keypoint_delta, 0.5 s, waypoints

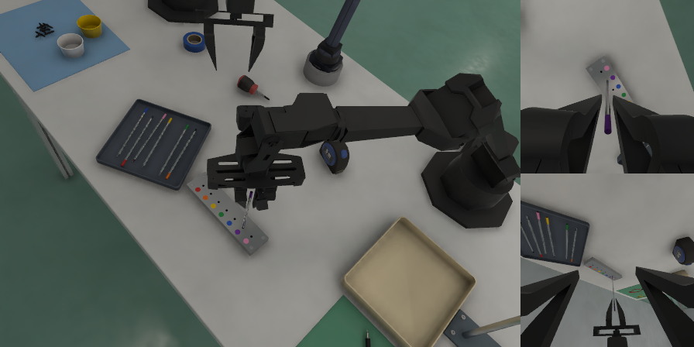R 18 543 603, 5 82 -58, 100 1 10, 66. L 61 585 312, 0 100 0, -99 0 -13, 13. Camera 713, 11 84 53, 99 -14 0

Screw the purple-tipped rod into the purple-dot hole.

R500500500500500500500500500 L498500501520500472480500525
